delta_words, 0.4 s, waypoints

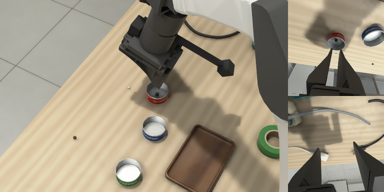R 238 569 860, -4 100 -1, -43 -2 -90, 75. L 36 637 512, -25 96 13, -49 -1 -87, 17. Camera 691, 0 80 60, 100 -1 0

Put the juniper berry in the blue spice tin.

L left 1 down 39 away 4 tipaway 0
